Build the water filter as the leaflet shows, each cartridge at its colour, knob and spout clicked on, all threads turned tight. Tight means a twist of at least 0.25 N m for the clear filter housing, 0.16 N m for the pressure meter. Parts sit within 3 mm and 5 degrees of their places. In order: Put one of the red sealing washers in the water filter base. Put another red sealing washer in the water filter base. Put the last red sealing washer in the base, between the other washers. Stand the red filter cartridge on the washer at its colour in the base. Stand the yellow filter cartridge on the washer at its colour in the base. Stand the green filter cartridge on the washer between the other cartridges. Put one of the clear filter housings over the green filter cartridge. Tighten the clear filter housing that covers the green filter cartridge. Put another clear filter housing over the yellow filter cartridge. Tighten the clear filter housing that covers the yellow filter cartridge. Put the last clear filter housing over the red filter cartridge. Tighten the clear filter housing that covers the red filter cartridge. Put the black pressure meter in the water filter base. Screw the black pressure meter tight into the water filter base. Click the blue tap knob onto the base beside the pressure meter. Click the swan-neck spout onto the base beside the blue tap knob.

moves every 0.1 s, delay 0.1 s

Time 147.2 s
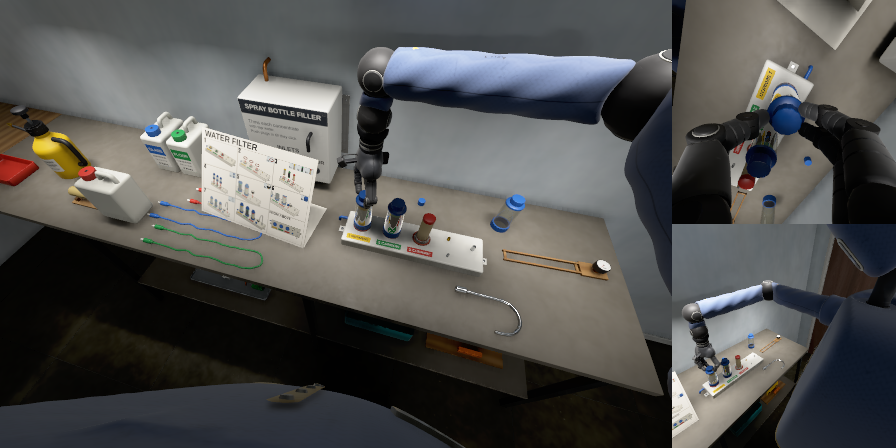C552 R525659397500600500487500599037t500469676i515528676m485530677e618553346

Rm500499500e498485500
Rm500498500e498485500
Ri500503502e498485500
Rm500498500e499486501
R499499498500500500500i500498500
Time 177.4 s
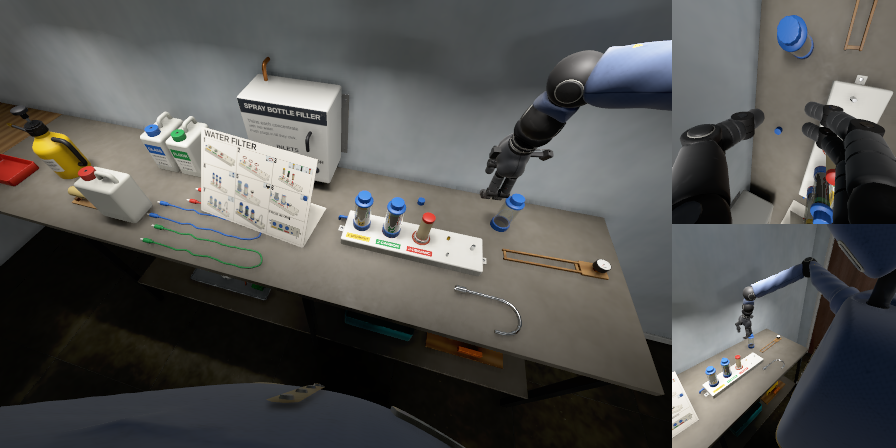C552 R615648401509594532483533407052t500462677i515537679m485537678e670519299

R538498504486489500500e501512503
R537500503486489501500e497511508
R537504503487489503500e492507513
R536510502488489503500
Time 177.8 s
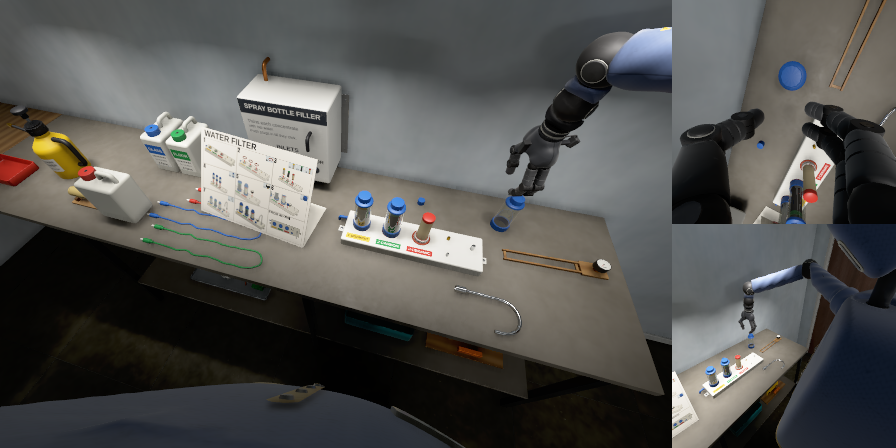C552 R636649403505599513504512401052t500462677i515537679m485537678e671521299

R525519501492493502500
R511525501496497501500
R502517500
R499504499
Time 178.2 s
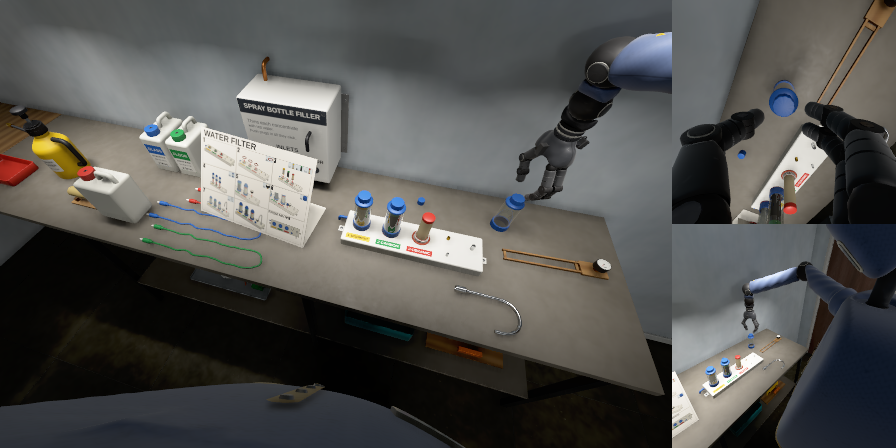C552 R647657403499600500514500401052t500462677i515537679m485537678e667526305

R499498499501500499500
hold
R498498499
hold
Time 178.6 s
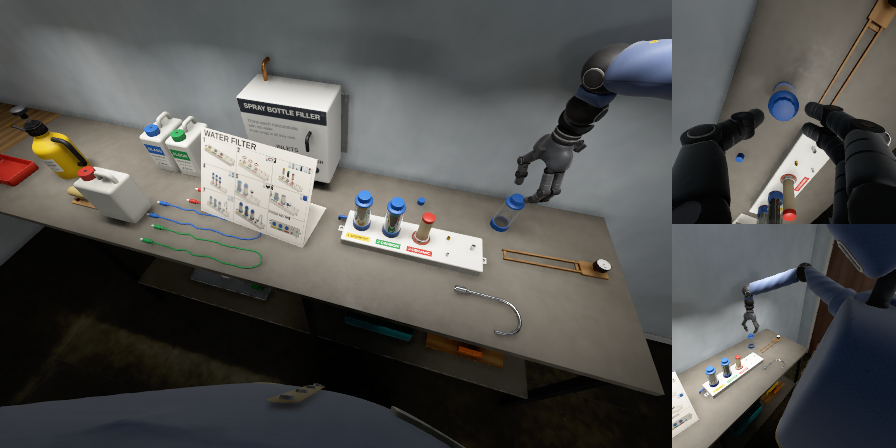C552 R647659403500600500515500401052t500462677i515537679m485537678e667527305

hold
hold
hold
R498506500
R497515501
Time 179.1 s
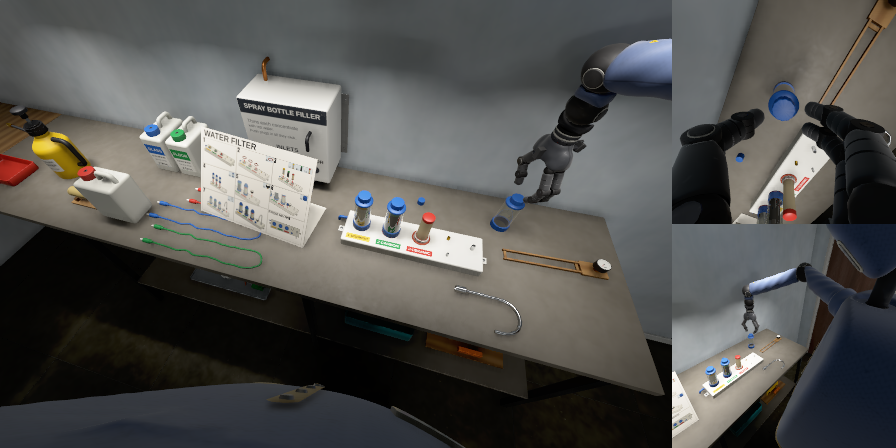C552 R647659403500600500515500401052t500462677i515537679m485537678e667527305

R497518501
R498516500
R499512499
R499508499
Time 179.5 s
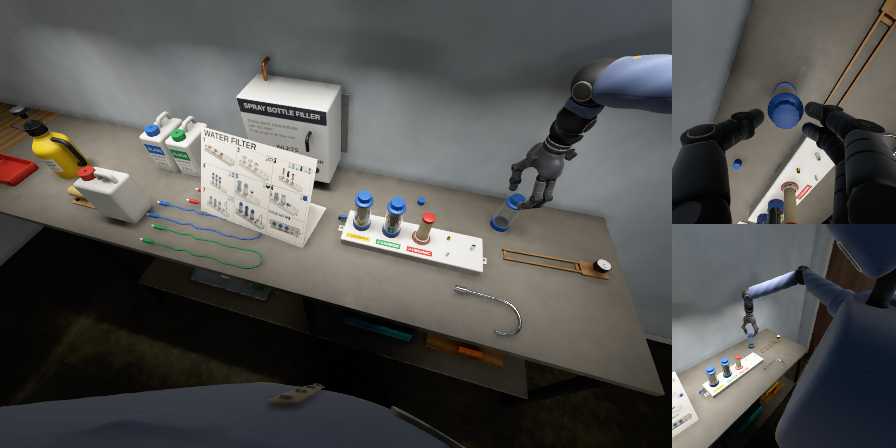C552 R647667404500600500515500401052t500462677i515537679m485537678e666531307

R499504499
hold
hold
Rt500505500i500495500m500495500
Rt500513500i500487500m500488500
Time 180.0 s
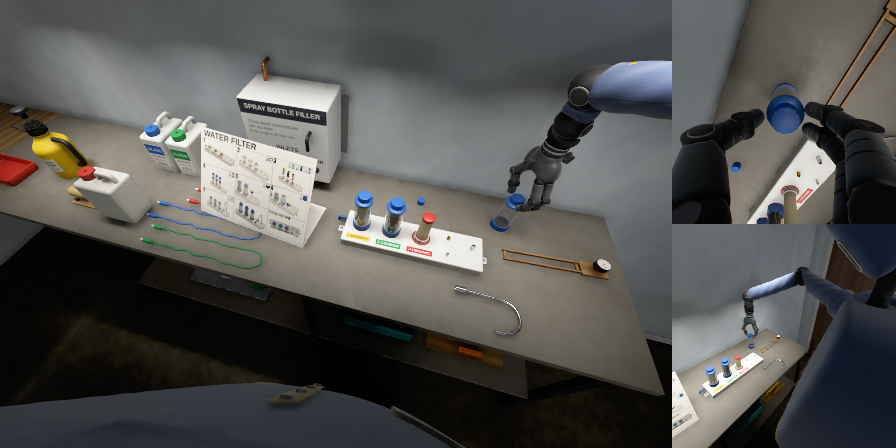C552 R647669404500600500515500401052t500462677i515537679m485537678e666533307

Rt500513500i500487500m500488500
Rt500503499i500497499m500498499
Rt500508497i500493498m500494498
Rt500516494i500488496m500488496
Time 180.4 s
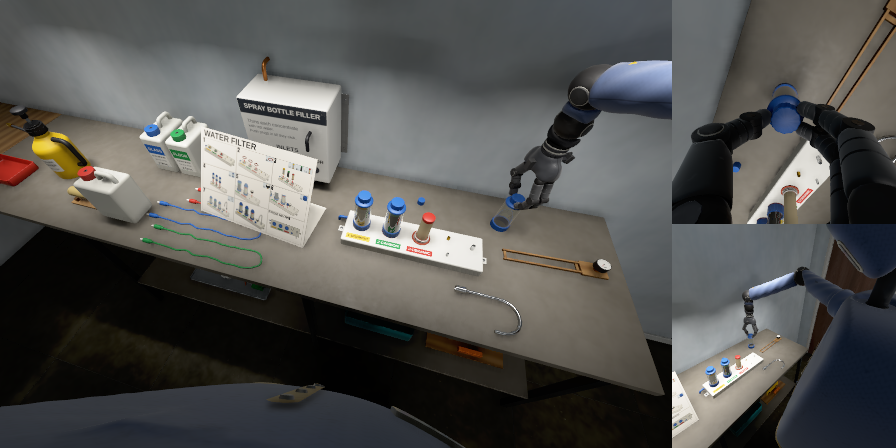C552 R647669404500600500515500401032t500472677i515527679m485527678e666533307

Rt500520493i500485495m500485496
Rt500518493i500485495
Ri500484495m500485496
hold
